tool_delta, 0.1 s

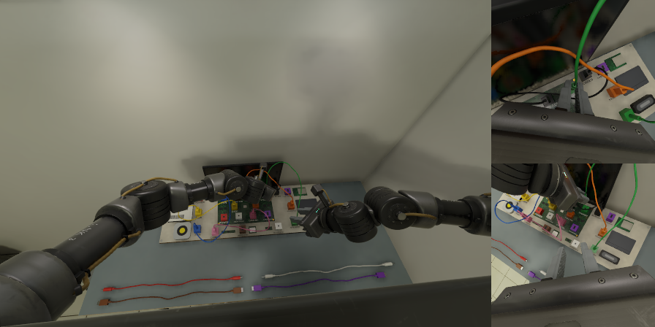R 170 621 271, -41 81 42, 72 0 70, 30. L 83 728 440, 30 80 52, 84 3 -54, 9. Base. Head -5 52. Camera 827, 0 79 62, 100 0 0

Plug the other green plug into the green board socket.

R500500500 L501503493500500501491 B500500500
